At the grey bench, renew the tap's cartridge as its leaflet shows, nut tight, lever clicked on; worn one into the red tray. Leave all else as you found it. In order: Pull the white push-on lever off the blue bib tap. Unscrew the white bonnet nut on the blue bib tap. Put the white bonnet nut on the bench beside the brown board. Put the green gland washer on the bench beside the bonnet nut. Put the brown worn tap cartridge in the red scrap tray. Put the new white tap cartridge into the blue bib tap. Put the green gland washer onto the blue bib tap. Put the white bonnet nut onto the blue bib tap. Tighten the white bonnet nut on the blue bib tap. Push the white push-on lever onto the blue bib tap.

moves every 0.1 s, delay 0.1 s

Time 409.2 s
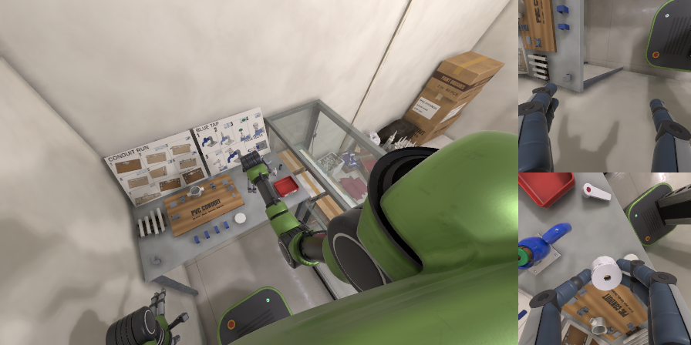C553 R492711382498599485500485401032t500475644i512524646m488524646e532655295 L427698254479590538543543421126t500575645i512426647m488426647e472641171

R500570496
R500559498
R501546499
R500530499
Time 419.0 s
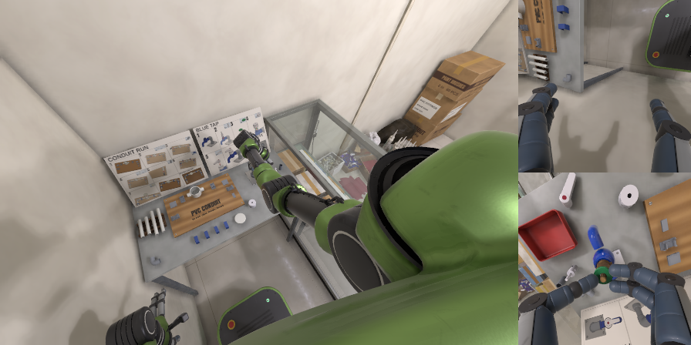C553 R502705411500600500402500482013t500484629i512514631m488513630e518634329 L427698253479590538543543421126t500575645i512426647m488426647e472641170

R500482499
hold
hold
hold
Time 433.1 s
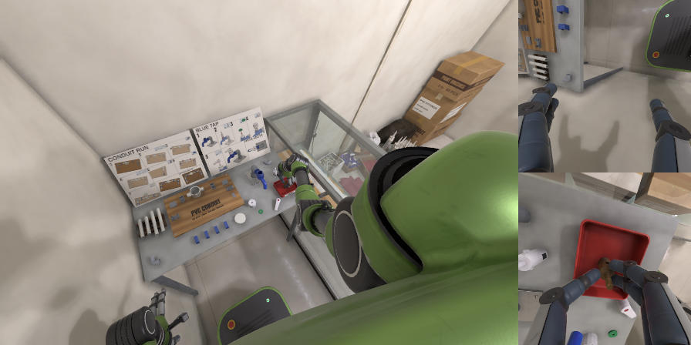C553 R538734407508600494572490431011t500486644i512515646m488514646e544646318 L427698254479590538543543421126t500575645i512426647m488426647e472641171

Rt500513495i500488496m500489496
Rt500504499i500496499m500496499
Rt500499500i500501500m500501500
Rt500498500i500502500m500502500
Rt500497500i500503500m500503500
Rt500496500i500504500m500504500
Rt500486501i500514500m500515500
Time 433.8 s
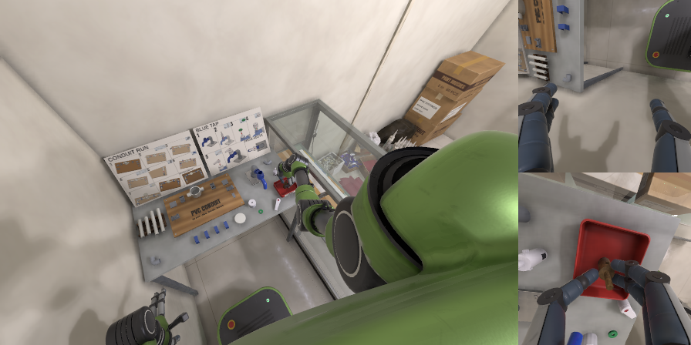C553 R538735407508600494572490431018t500482644i512518646m488517646e544646318 L427698254479590538543543421126t500575645i512426647m488426647e472641170

Rt500485501i500515500m500516500
Ri500512500m500513500
Rm500506500
Rt500497500
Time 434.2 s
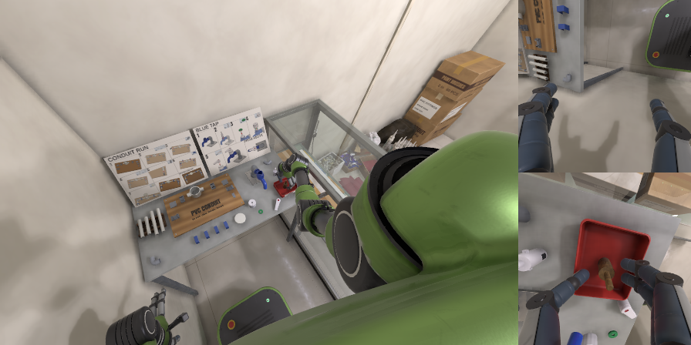C553 R538735407508600494572490431047t500468645i512532646m488532646e544646318 L427698254479590538543543421126t500575645i512426647m488426647e472641170

hold
R500498499
R500489499
R500478499
R500462499
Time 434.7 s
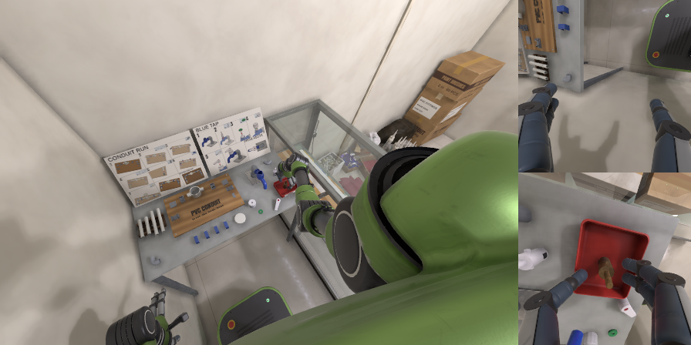C553 R538732407508600494572490431048t500467645i512533646m488532646e544647316 L427698254479590538543543421126t500575645i512426647m488426647e472641170

R500450499
R498442501
R496440505
R489444517500501501500
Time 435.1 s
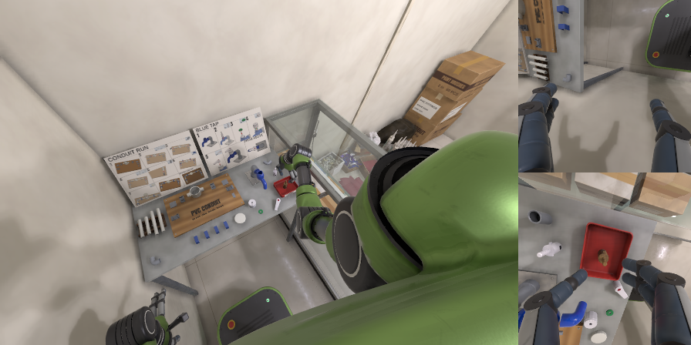C553 R537713408508600495572491431049t500467645i512533646m488532646e544649313 L427698254479590538543543421126t500575645i512426647m488426647e472641171

R482452530500501502500
R474467543501502502500
R471482549501501502500
R474492543501501502500
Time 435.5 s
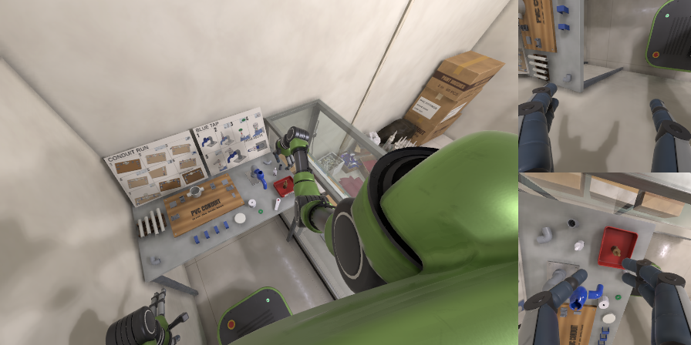C553 R528700423506600495571493430049t500467645i512533646m488532646e541641325 L427698254479590538543543421126t500575645i512426647m488426647e472641170

R481496531
R489498516
R495499507
hold
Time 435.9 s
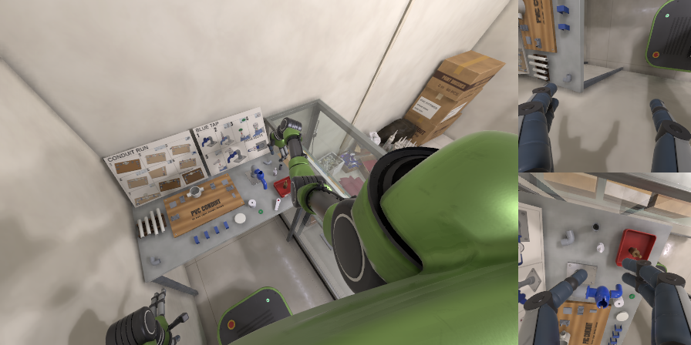C553 R525700429504600495571494429049t500467645i512533646m488532646e540634333 L427698253479590538543543421126t500575645i512426647m488426647e472641170

hold
R500499499
hold
hold
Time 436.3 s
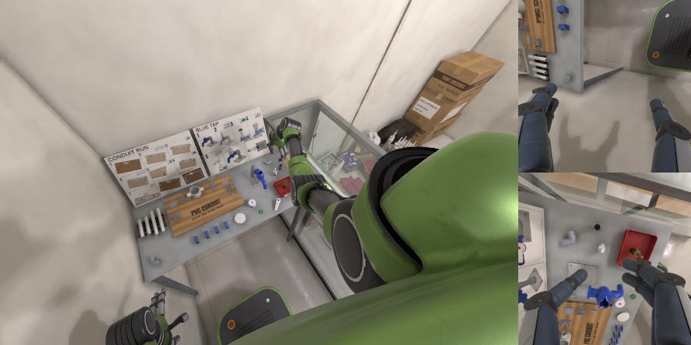C553 R524700430504600496571494429049t500467645i512533646m488532646e539634334 L427698253479590538543543421126t500575645i512426647m488426647e472641170

R500501499 L500502499
R500506498e500508500 L500507498e501508501
R500515498e500517500 L500516498e501517501
R500524498e500524500 L500524498e501525501
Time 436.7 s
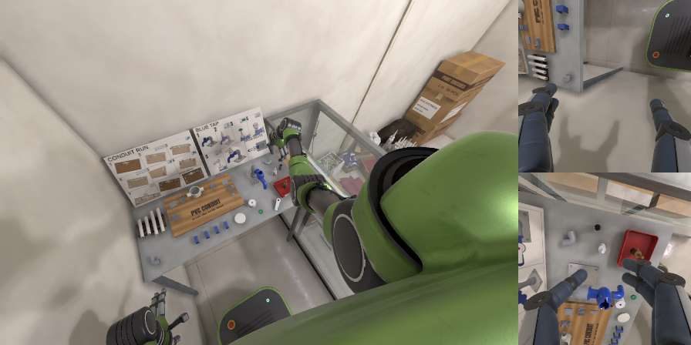C553 R524700430504600496571494429049t500467645i512533646m488532646e539634334 L427698253479590538543543421126t500575645i512426647m488426647e472641170

R500530499e500525501 L500531499e500527501
R500530499e500525501 L499531500e500526501
R500527499e500524501 L500528499e500526501
R500525499e500525500 L500525499e501525501
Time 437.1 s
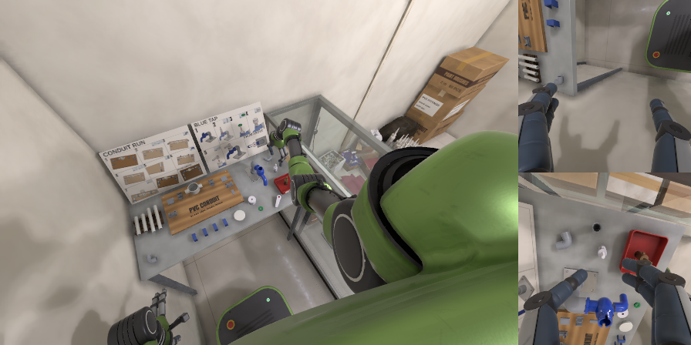C553 R524702430504600496571494429049t500467645i512533646m488532646e539634334 L427700253479590538543543421126t500575645i512426647m488426647e472641170

R500524499e500525500 L500525498e501525500
R500523499e500525500 L500525499e500526501
R500523499e500525500 L500524499e500526501
R499519499e500526500 L500520499e500526501
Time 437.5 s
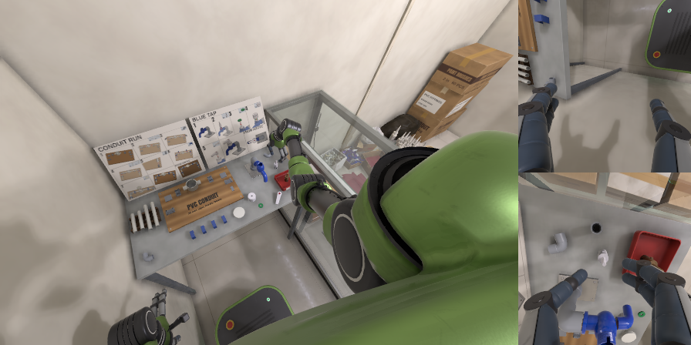C553 R524702430504600496571494429049t500467645i512533646m488532646e539634334 L427699253479590538543543421126t500575645i512426647m488426647e472641170

R499512499e500520499 L500512499e501520501
hold
hold
hold
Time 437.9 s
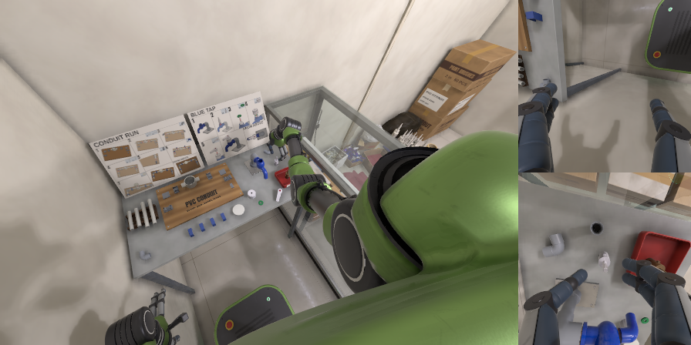C553 R524700430504600496571494429049t500467645i512533646m488532646e539634334 L427697253479590538543543421126t500575645i512426647m488426647e472641170

hold
hold
R500507498t500501500i500499500m500499500
R501515498500501501500t500505500i500495500m500495500
R501520498
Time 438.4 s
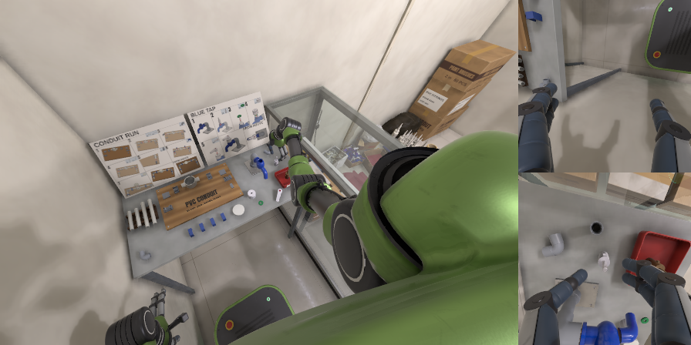C553 R524701430504600496571494429048t500467645i512532646m488532646e539634334 L427698253479590538543543421126t500575645i512426647m488426647e472641170

R501520499t500505500i500495500
R500518499t500505500i500495500m500496500
R500515499t500505500i500495500m500496500
R500509498t500504500i500495500m500496500
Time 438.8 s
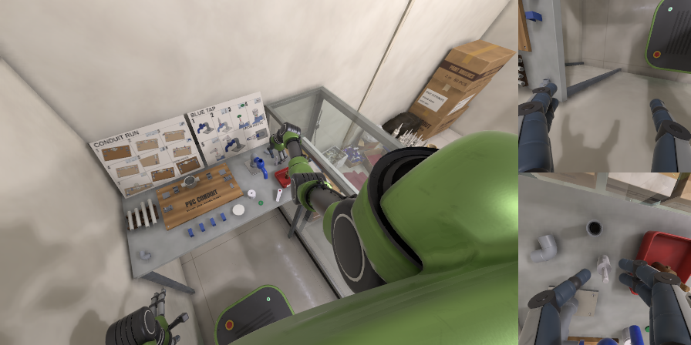C553 R524709430503600495570494429036t500473645i512526646m488526646e540633335 L427698253479590538543543421126t500575645i512426647m488426647e472641170

Rt500504500i500495500m500496500
Rt500504500i500495500m500496500
Rt500504500i500495500m500496500
Rt500504500i500495500m500496500
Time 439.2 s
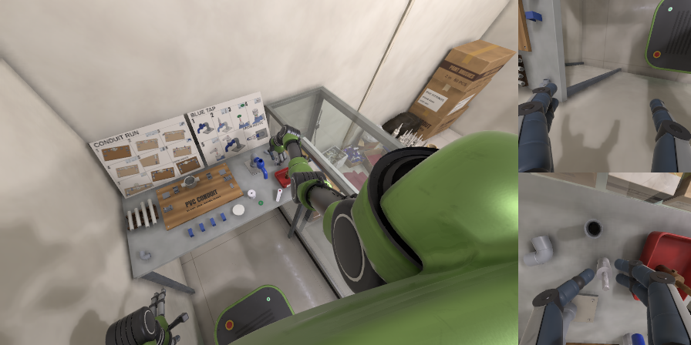C553 R525710430503600496570495429025t500479645i512520646m488521646e540633335 L427698253479590538543543421126t500575645i512426647m488426647e472641170

Rt500504500i500495500m500496500
Rt500504500i500495500m500496500
Rt500504500i500495500m500496500
Rt500502500i500498500m500496500
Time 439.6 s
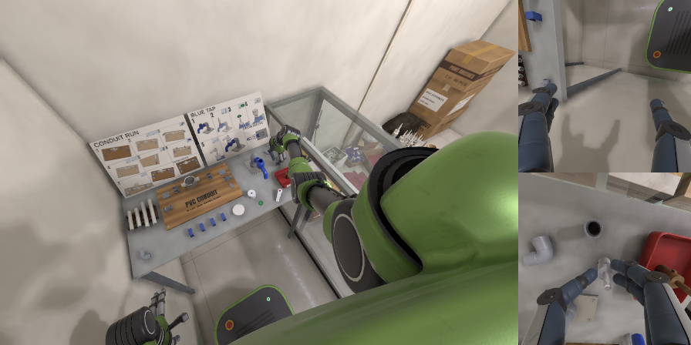C553 R525710430503600496570495429017t500483645i512516647m488517646e540633335 L427698253479590538543543421126t500575645i512426647m488426647e472641170

Rt500499500i500501500m500496500
Rm500496501
Ri500500499m500496500
R500495499t500506498i500495498m500498499e499495501 L500496499e501496501
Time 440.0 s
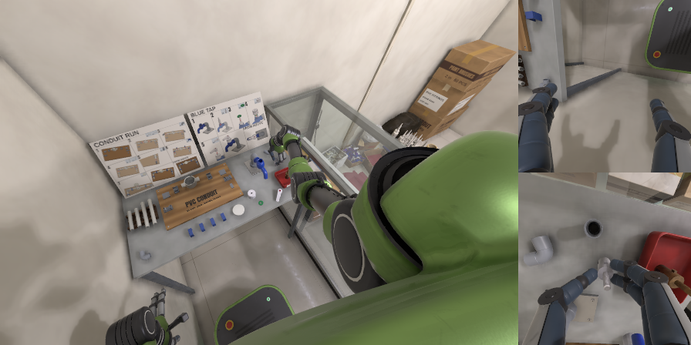C553 R524710430503600496570495429016t500481646i512516647m488514647e540633335 L427698253479590538543543421126t500575645i512426647m488426647e472641170

R500488499t500513496i500490497m500494497e499487501 L500488499e501489501
R500478499t500511496i500492498m500495497e499479501 L500479499e501480501
R500470499t500511496i500491497m500493497e499475500 L500472499e501475501
R500466499t500512495i500488496m500491496e499474499 L500468498e501474501
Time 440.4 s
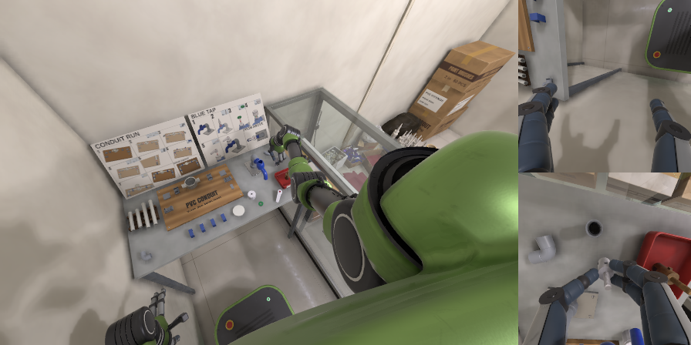C553 R525710430503600496570495429013t500485645i512515647m488513646e540632335 L427697253479590538543543421126t500575645i512426647m488426647e472640170

R500469498t500513495m500490496e499474500 L500470498e501474501
R499471499e499474500 L500472499e501474501
R499473499i500488495e499473501 L500474499e500475501
R499473499e499474501 L500474499e500475501
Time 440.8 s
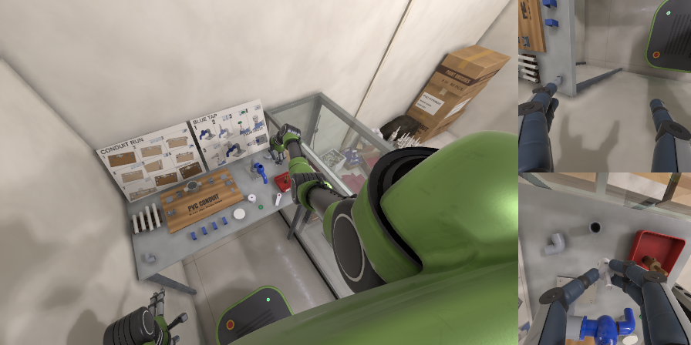C553 R524709430503600496570495429012t500485645i512514646m488513646e540632335 L427696253479590538543543421126t500575645i512426647m488426647e472640170

R500474499e500474501 L500475499e501475501
R500477499e500473501 L500478499e501475501
R500483499e500474503 L500484499e501477501
hold
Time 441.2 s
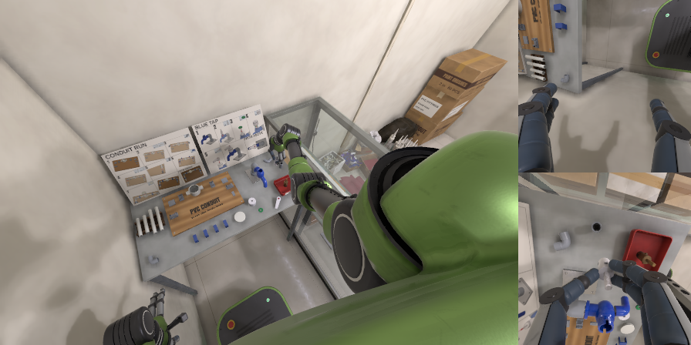C553 R524709430503600496570495429012t500485645i512514646m488513646e540632335 L427696253479590538543543421126t500575645i512426647m488426647e472640170

R500496498
hold
hold
hold
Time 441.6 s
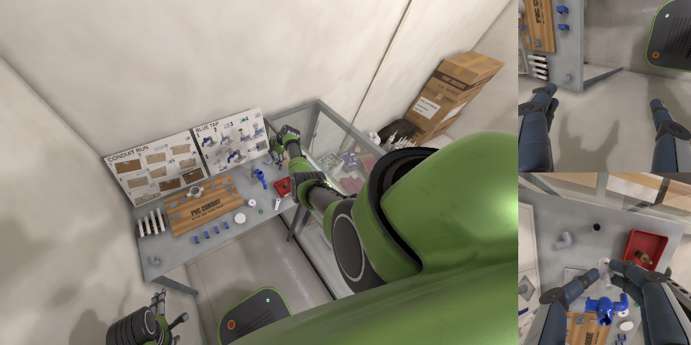C553 R524710430503600496570495429012t500485645i512514646m488513646e540633335 L427698253479590538543543421126t500575645i512426647m488426647e472641170

R500489498
R499478498
R494460494
R486448487500502499500
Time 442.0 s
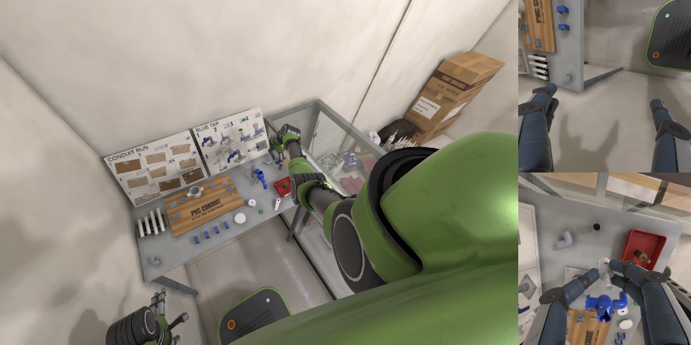C553 R524706429503600496570495429012t500485645i512514646m488513646e539635333 L427698253479590538543543421126t500575645i512426647m488426647e472641170

R470449474500504499500t500514495i500487495m500489496
R456460462500506499500t500516493i500485494m500488495
R447485455499507499500t500518492i500484493m500486494
R448507456499506499500i500483493m500485494
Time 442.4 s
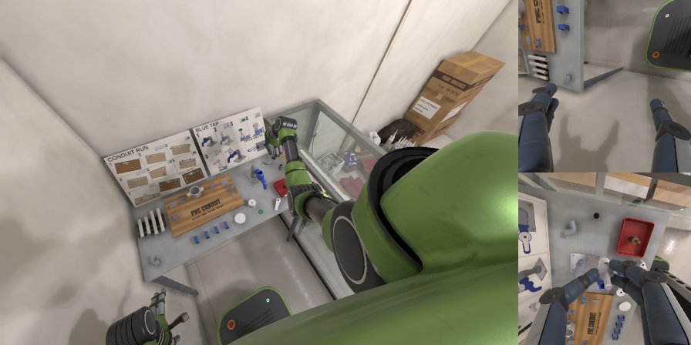C553 R514690421504600496567495426011t500485645i512514646m488513646e534642323 L427698253479590538543543421126t500575645i512426647m488426647e472641170

R463524469499504500500
R481528484t500513495i500487495m500490496
R495522495t500512495
R500513499
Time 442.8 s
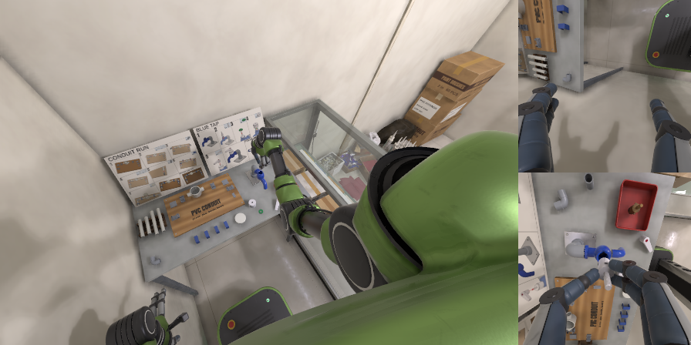C553 R502699411504600495563494422011t500485645i512514646m488513646e532646317 L427698254479590538543543421126t500575645i512426647m488426647e472641171

hold
hold
hold
R499503498501502499500
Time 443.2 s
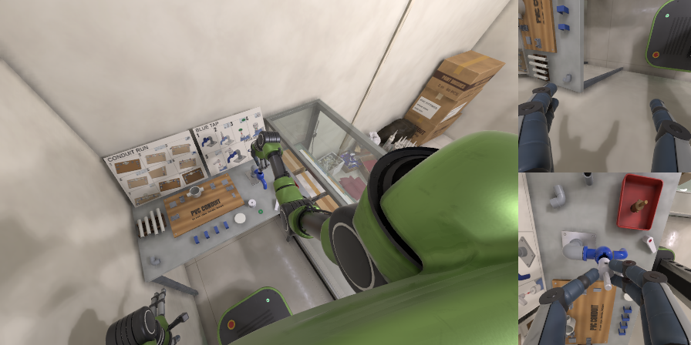C553 R502700411504600495563494423011t500485645i512514646m488513646e532646316 L427698254479590538543543421126t500575645i512426647m488426647e472641170

R499507498501503498500
R499511498501503498500
R500511499
R500512499
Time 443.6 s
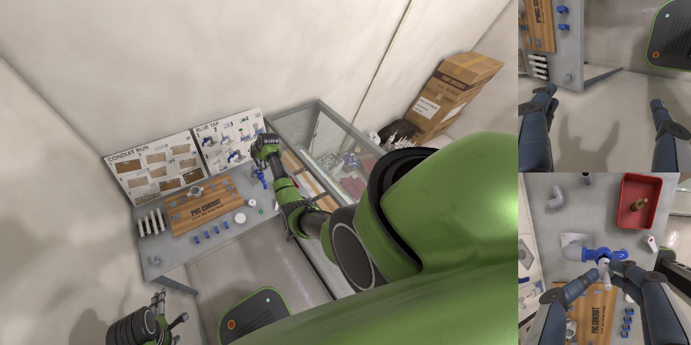C553 R502703411506600496561493421011t500485645i512514646m488513646e531646316 L427698254479590538543543421126t500575645i512426647m488426647e472641170

R500512499
R500511499
R500511499
R500511499
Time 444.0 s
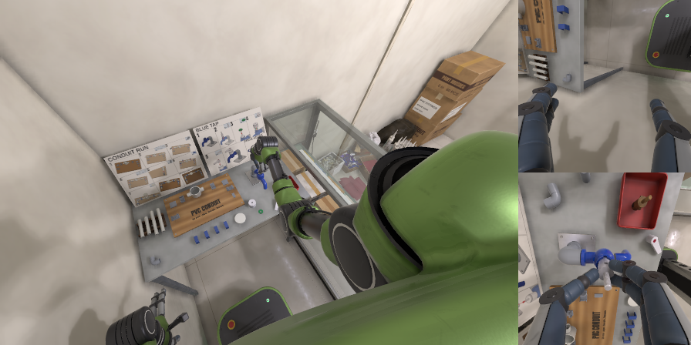C553 R502707411506600496560493421011t500485645i512514646m488513646e531646316 L427698254479590538543543421126t500575645i512426647m488426647e472641170

R500511499
R500507499
R500503499
Rt500513495i500486494
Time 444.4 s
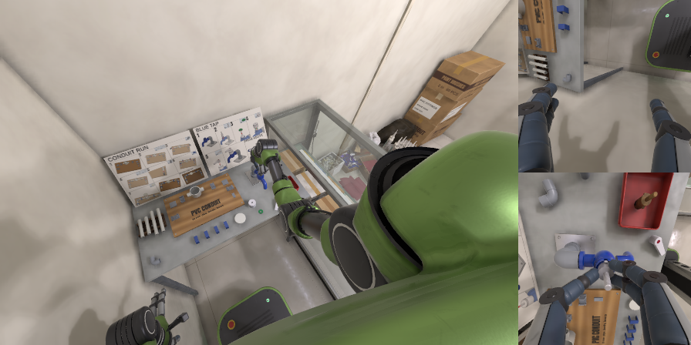C553 R502710411506600496560493421011t500485645i512514646m488513646e531646316 L427698254479590538543543421126t500575645i512426647m488426647e472641171

Rt500515493i500485493m500488495
Rt500517493i500483493m500487495
Rt500514495i500487495m500489496
Rt500505499i500496499m500496499
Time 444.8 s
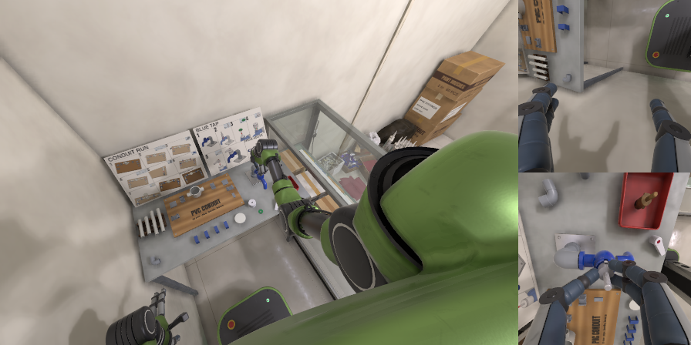C553 R502710411506600496560493421011t500485645i512514646m488513646e531646317 L427698254479590538543543421126t500575645i512426647m488426647e472641171

Rt500499500i500501500m500501500
Rt500498500i500502500m500502500
Rt500497500i500503500m500504500
Rt500496500i500504500m500505500
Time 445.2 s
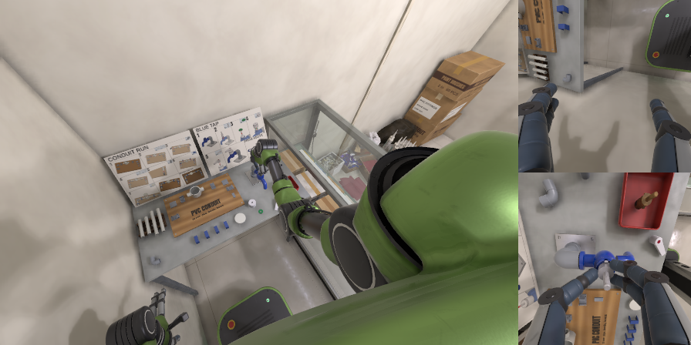C553 R502710411506600496560493421016t500482645i512516646m488514646e531646317 L427698254479590538543543421126t500575645i512426647m488426647e472641171

Rt500491500i500510501m500511501
Rt500493500i500512501m500513501
hold
Ri500503500m500504500
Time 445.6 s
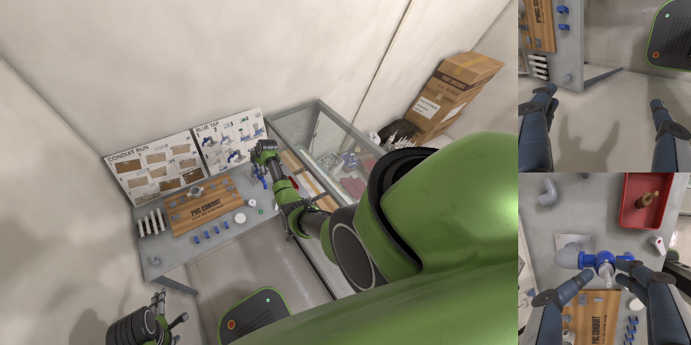C553 R502711411506600496560493421034t500475645i512526647m488526646e531646316 L427698254479590538543543421126t500575645i512426647m488426647e472641170

R500497499i500499500m500499500
R500487499
R500475499
R500466499
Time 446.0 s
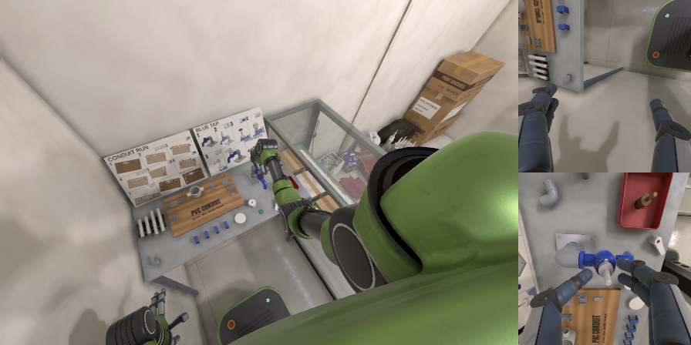C553 R501707411506600496560493421034t500474645i512525647m488525646e531646316 L427698254479590538543543421126t500575645i512426647m488426647e472641170

R501466498
R501476498
hold
R500496499
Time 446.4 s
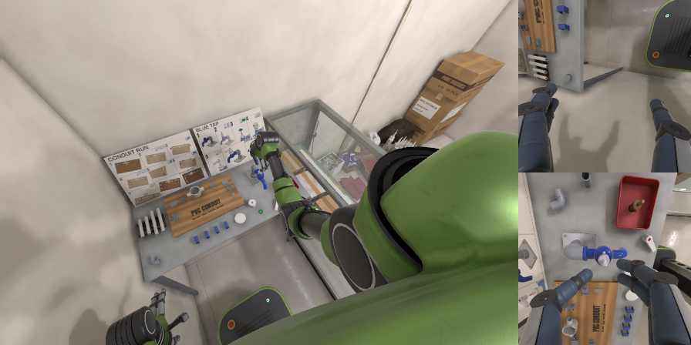C553 R502698411506600496560494421034t500474645i512525647m488525646e531646316 L427698254479590538543543421126t500575645i512426647m488426647e472641171

hold
hold
Rt500499500
Rt500493502i500507502m500507502
Rt500478504i500522504m500522504
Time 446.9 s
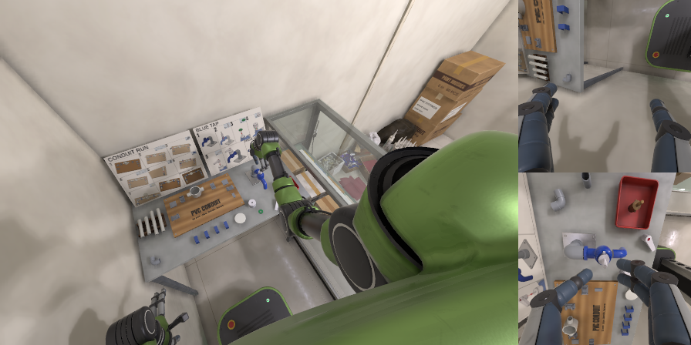C553 R502698411506600496560493421034t500474645i512525647m488525646e531646316 L427698254479590538543543421126t500575645i512426647m488426647e472641170

Rt500461502i500537502m500539502
Rt500460499i500538499m500540499
Ri500528497m500527497
Rt500485496i500517496m500516496
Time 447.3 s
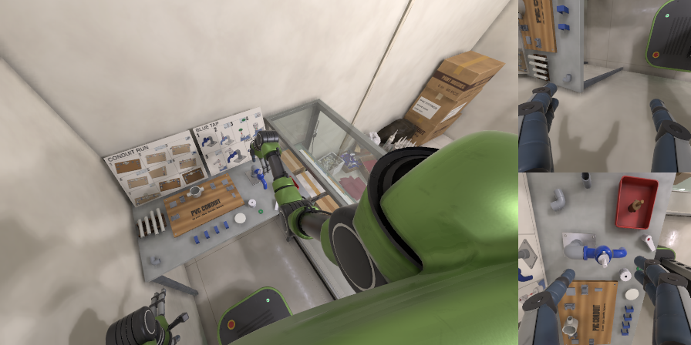C553 R502698411506600496560493421111t500435648i512562650m488564649e531646316 L427698254479590538543543421126t500575645i512426647m488426647e472641170

Rm500507498
Rt500497499
R500499498500499500500t500504500i500497500m500496500
R500499493500492501500t500513500i500488500m500488500
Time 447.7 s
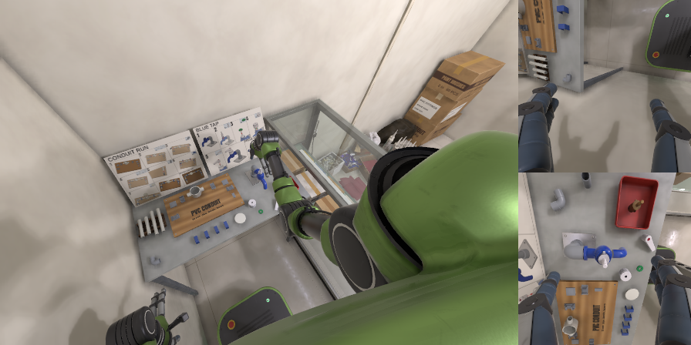C553 R502698411506600496560493421126t500425645i512573647m488574647e531646316 L427698254479590538543543421126t500575645i512426647m488426647e472641170

R501499485501482501500t500512500
R502500475501470501500t500511499i500490499m500490499
R501499468501461501500t500511500i500490500m500490500
R501500464500456502500t500512500i500489500m500489500
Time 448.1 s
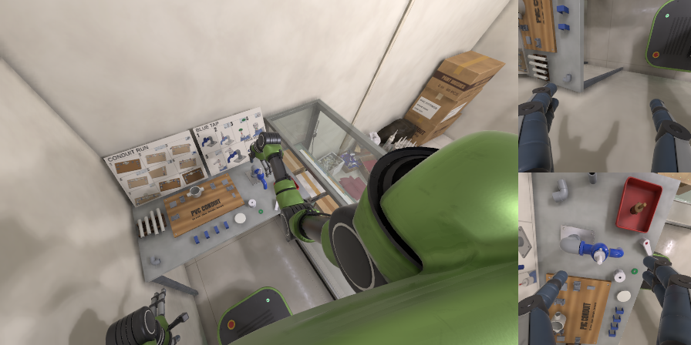C553 R502698406506600498578494437103t500440645i512560647m488560647e534649311 L427698254479590538543543421126t500575645i512426647m488426647e472641170

R501500464500454502500t500512500i500488500m500488500
R502503464499454502500t500512497i500489499m500489499
R501505463499453502500t500512493i500489495m500489495
R501508463499453502500t500513487i500488490m500488490
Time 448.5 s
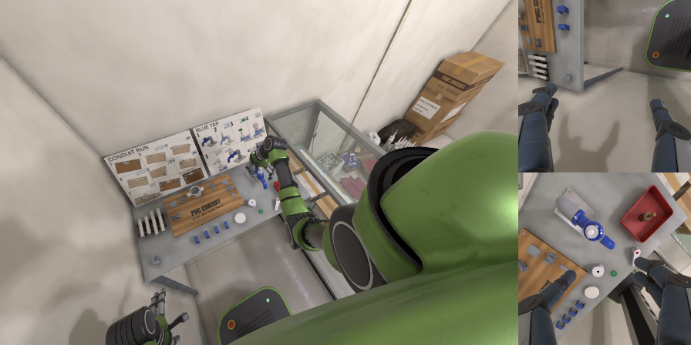C553 R502699394504600502599496487075t500454644i512546646m488547646e536651306 L427698254479590538543543421126t500575645i512426647m488426647e472641171

R501511463500453502500t500512486i500487485m500487485
R502516463500454502500t500511490i500489488m500489488
R502522463500454501500t500509495i500490493m500490493
R502534463500455501500t500501499i500501500m500500501
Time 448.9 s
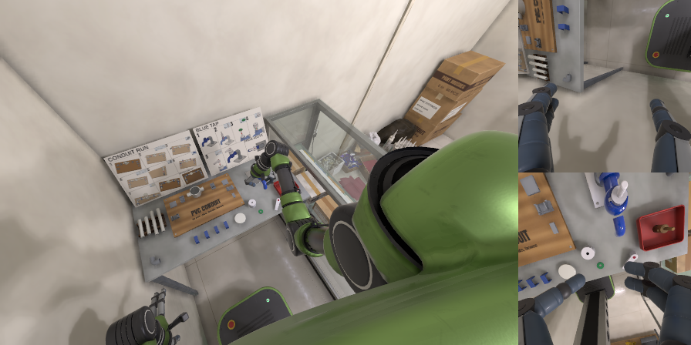C553 R502703381501600504591498542044t500469630i512531632m488531632e536653301 L427698254479590538543543421126t500575645i512426647m488426647e472641171

R501546466500457500500t500510496i500493497m500493497
R501558472498465500500t500502499i500498499m500498499
R501564480497475499500t500509496i500492496m500492496
R500556489497486499500t500498502i500499501m500499501
